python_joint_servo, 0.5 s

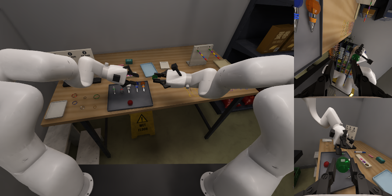R joints 34 8 -30 128 101 81 -145, 538 -66 182, 18 98 -3, 97 -17 17, 33. L joints 19 11 -15 116 80 74 -19, 557 74 159, 4 -94 -34, 27 -32 91, 43. Camera -24 0 644, 66 0 -75, -1 -100 0
right.servo_j([0.589, 0.133, -0.525, 2.243, 1.770, 1.418, -2.530])
right.gripper.move(0.033)
left.servo_j([0.339, 0.188, -0.261, 2.029, 1.397, 1.292, -0.331])
left.gripper.move(0.043)

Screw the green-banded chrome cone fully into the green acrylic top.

right.servo_j([0.557, 0.126, -0.540, 2.252, 1.731, 1.454, -2.915])
right.gripper.move(0.000)
left.servo_j([0.438, -0.013, -0.220, 2.167, 0.552, 0.671, 0.189])
